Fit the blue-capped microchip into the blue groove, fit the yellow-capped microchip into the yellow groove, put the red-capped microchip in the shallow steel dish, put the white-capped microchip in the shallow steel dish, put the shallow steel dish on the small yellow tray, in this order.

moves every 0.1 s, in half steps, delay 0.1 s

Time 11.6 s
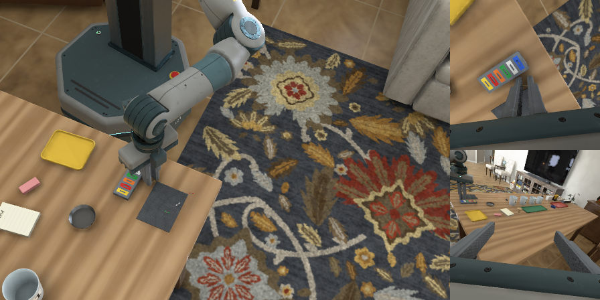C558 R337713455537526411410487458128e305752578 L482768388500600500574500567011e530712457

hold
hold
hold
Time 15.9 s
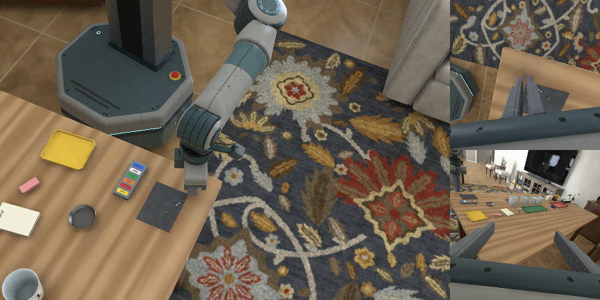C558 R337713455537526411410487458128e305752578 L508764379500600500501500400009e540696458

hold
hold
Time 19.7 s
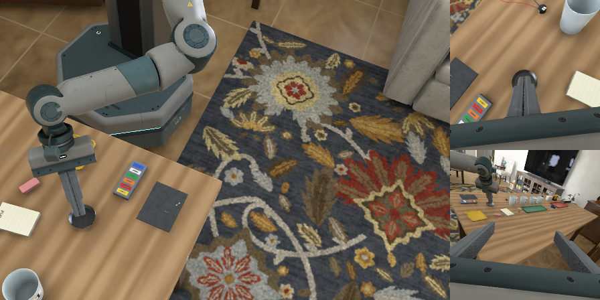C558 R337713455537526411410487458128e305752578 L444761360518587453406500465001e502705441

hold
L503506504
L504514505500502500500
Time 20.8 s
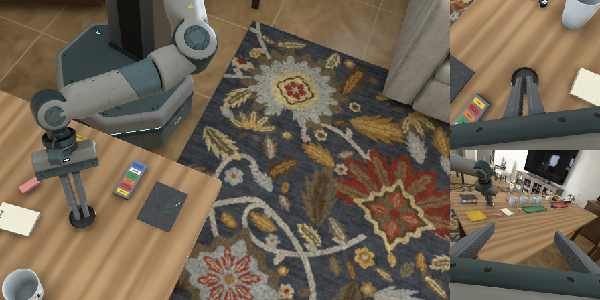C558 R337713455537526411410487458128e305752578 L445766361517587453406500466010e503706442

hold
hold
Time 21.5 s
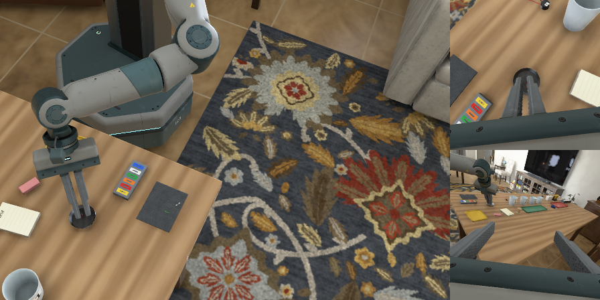C558 R337713455537526411410487458128e305752578 L446763361517587453407498463010e504706442

L583460519509424543500
L603468523512406549500
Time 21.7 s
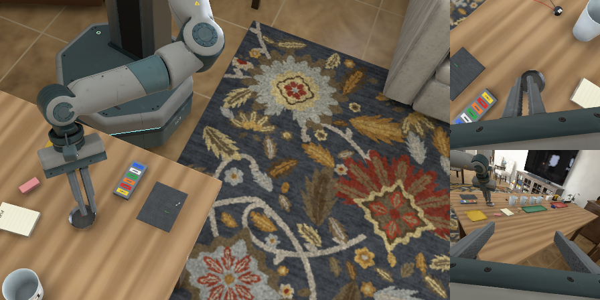C558 R337713455537526411410487458128e305752578 L451760362516589457414491449010e506705443

L613476526514396550500
L619484527516392547500
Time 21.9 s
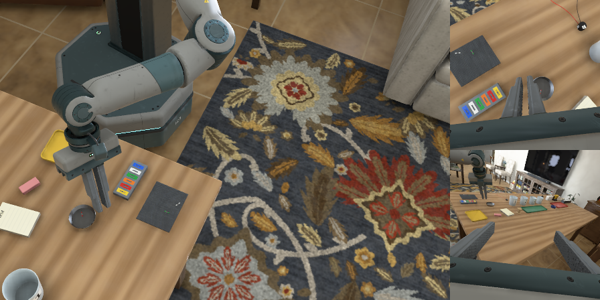C558 R337713455537526411410487458128e305752578 L459758364513592464433482428010e512704444

L619492527518390543500
L619498527519388537500e550502526
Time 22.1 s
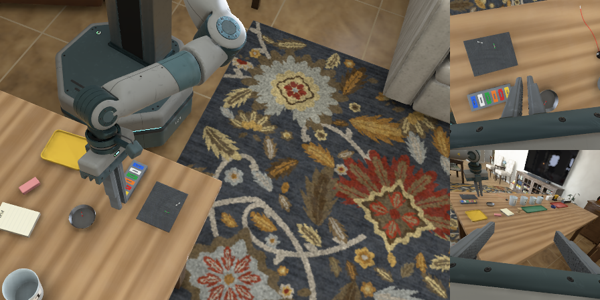C558 R337713455537526411410487458128e305752578 L469757366510595472460478411010e518703446

L619506527521386534500
L617514527524386528500
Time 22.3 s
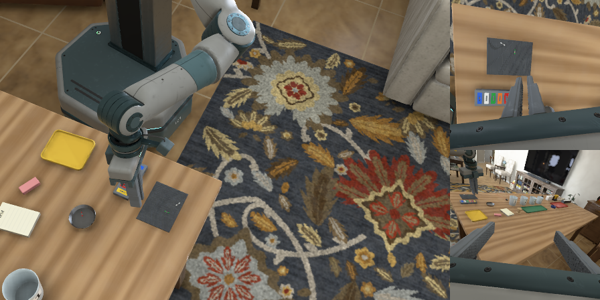C558 R337713455537526411410487458128e305752578 L478757368507598480492481402010e523702449

L611524525524390524500
L597530522523400517500
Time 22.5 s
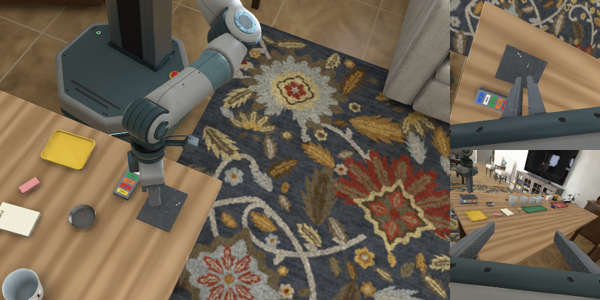C558 R337713455537526411410487458128e305752578 L488758370504599489525488404010e526703451

L572534518517424511500
L547532513511452506500
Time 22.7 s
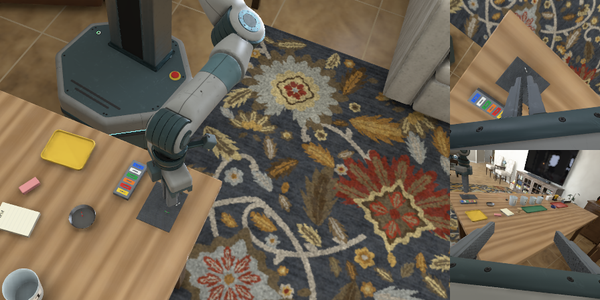C558 R337713455537526411410487458128e305752578 L496761371501600496551496414010e528703452

L525526509506476501500
L512516507
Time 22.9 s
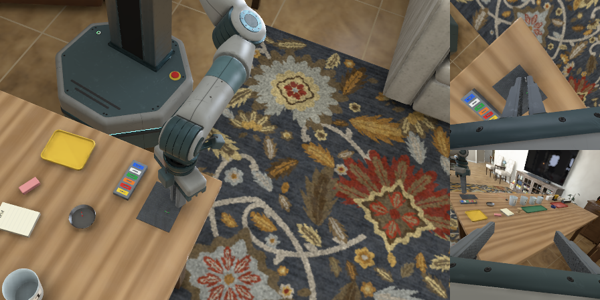C558 R337713455537526411410487458128e305752578 L500764372499600499562500422010e529703452

L503508504
hold
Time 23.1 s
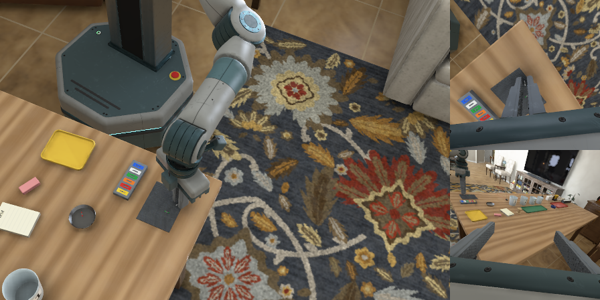C558 R337713455537526411410487458128e305752578 L500765372500600500564500423010e529704453

L499500502498500499500
hold
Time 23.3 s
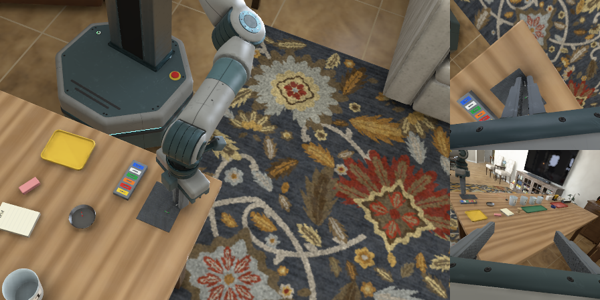C558 R337713455537526411410487458128e305752578 L501766372500600500564500423010e529704453

hold
L501496503
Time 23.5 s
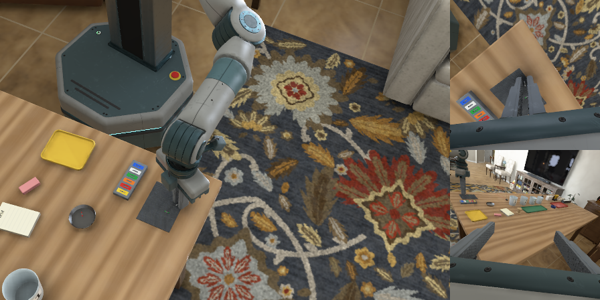C558 R337713455537526411410487458128e305752578 L500766372500600500564500423010e529704453

L500498504
L500502504500498500500
L499504506
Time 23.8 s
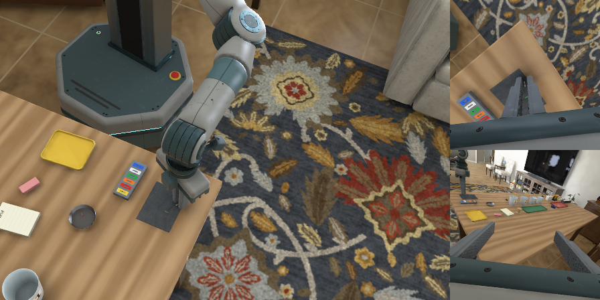C558 R337713455537526411410487458128e305752578 L501766372500600500564500423010e529704453

L500506504
hold
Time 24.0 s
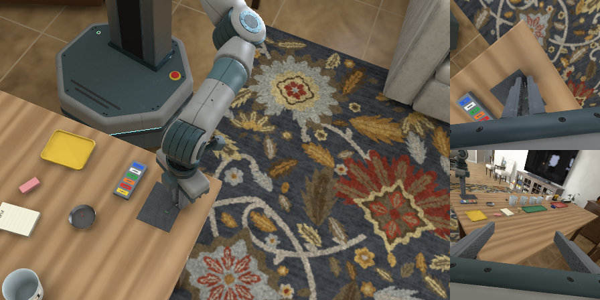C558 R337713455537526411410487458128e305752578 L501767373500600500565500424010e529705453

hold
L498498504
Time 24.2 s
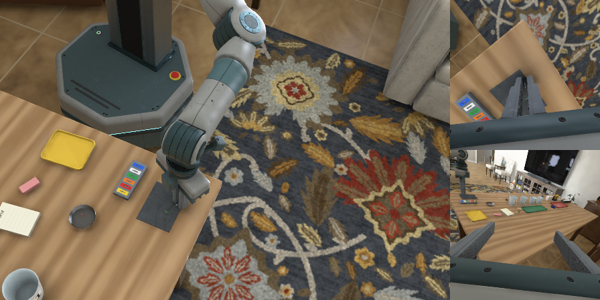C558 R337713455537526411410487458128e305752578 L501767373500600500565500424010e529705453

L498498504500500500490
hold
hold
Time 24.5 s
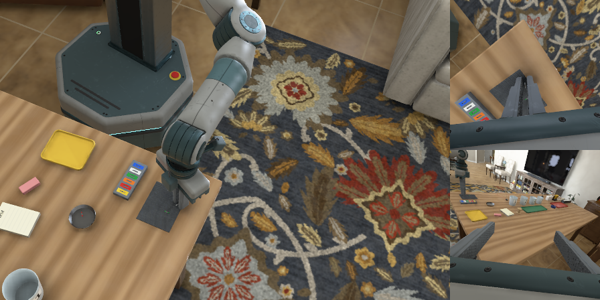C558 R337713455537526411410487458128e305752578 L501767373500600500565500424009e529705453

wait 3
L495486502498504499500
L488474498496510498500
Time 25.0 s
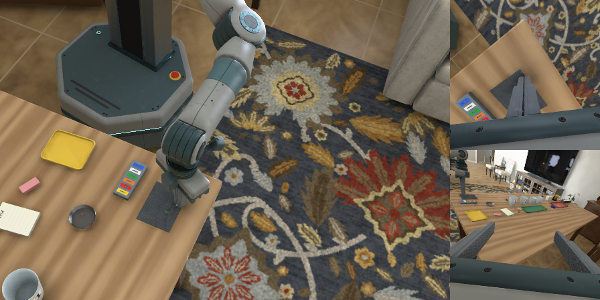C558 R337713455537526411410487458128e305752578 L500767373500600500565500424001e529705453

L470462493492534498500
L449458489486560497500
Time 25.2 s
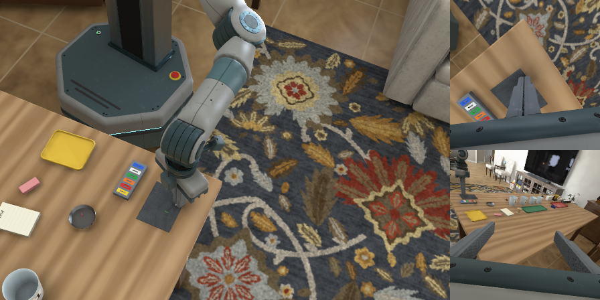C558 R337713455537526411410487458128e305752578 L500766372500600499563499423001e529704453

L428460482480588492500
L412464479477604488500
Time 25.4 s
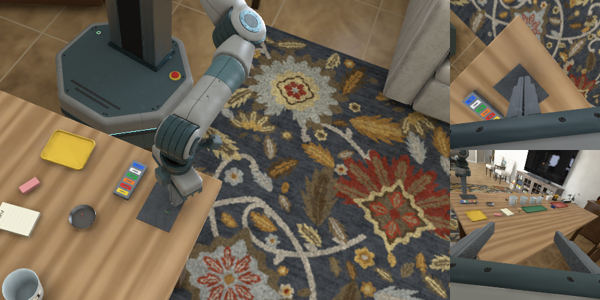C558 R337713455537526411410487458128e305752578 L497763372501600496553497415001e529703452

L402472476475612483500
L398480476474614480500
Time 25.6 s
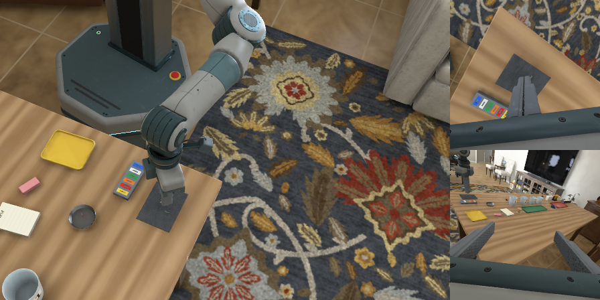C558 R337713455537526411410487458128e305752578 L490760370502599490527489404001e528703452

L396484475475614475500
L396488475475614471500
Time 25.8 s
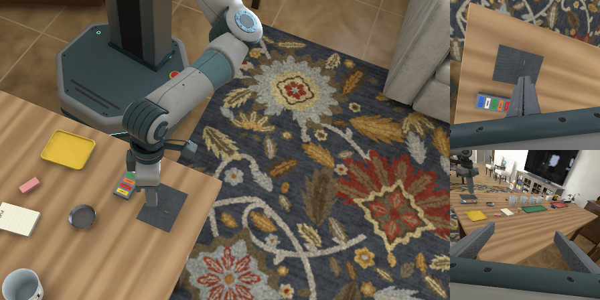C558 R337713455537526411410487458128e305752578 L482759367503598482495482402001e526702451

L395492472476614465500e450512478
L394496474476612460500
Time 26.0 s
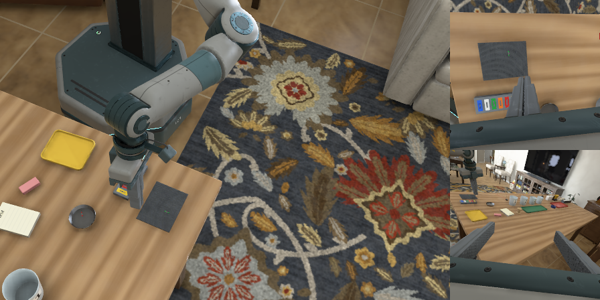C558 R337713455537526411410487458128e305752578 L474758365503597474463477410001e524703449

L397500473476610456500
L399504474477606454500
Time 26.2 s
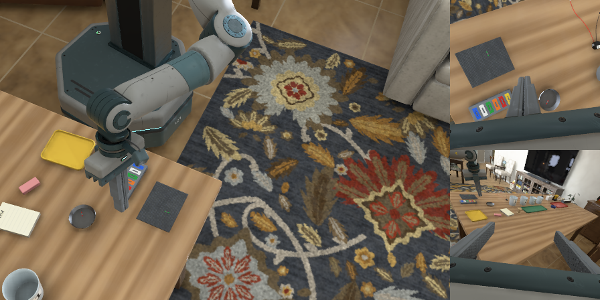C558 R337713455537526411410487458128e305752578 L465758363504594467434477428001e520704448

L412508479479596453500
L425510483482582457500
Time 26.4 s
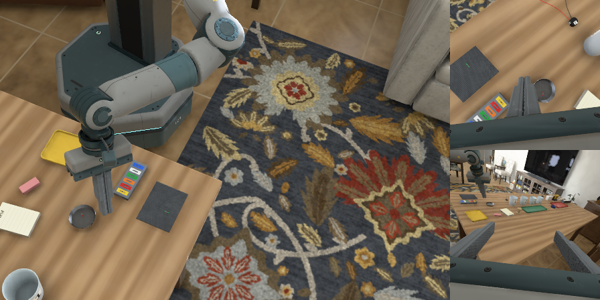C558 R337713455537526411410487458128e305752578 L455758360505590458410485459001e514704445

L448510491486556470500
L469510495493532483500
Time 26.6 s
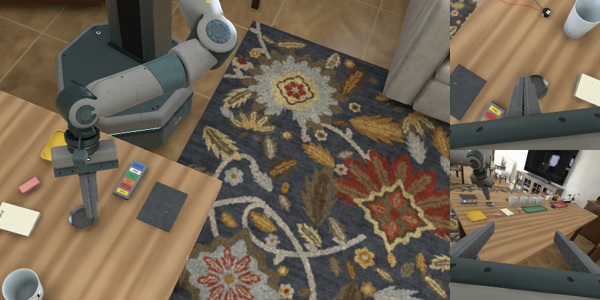C558 R337713455537526411410487458128e305752577 L450759358505588453403493477001e512704444

hold
L493502501
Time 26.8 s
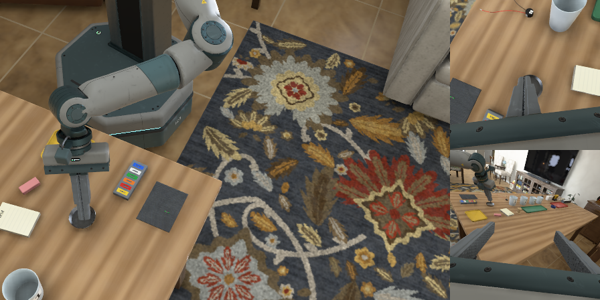C558 R337713455537526411410487458128e305752578 L447760358505587450401500490001e510705444

hold
hold
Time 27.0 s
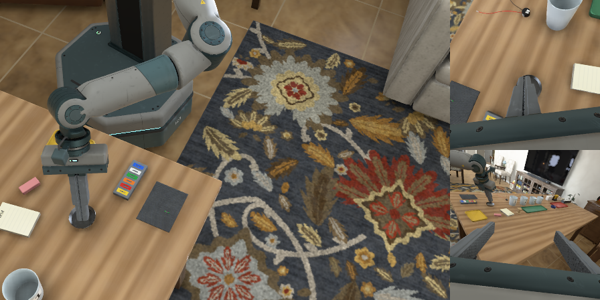C558 R337713455537526411410487458128e305752578 L446761357505587450400500491001e510705444

hold
hold
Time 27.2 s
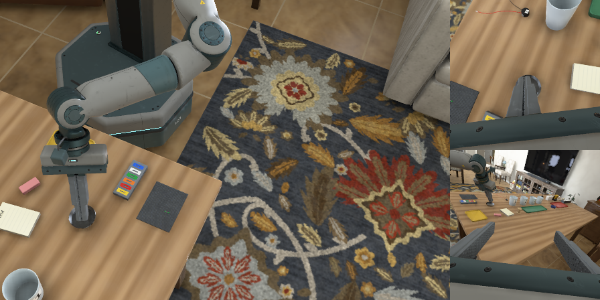C558 R337713455537526411410487458128e305752578 L446761357505587450400500491001e510705444

L502508501499500502500
L502516501
L502522501
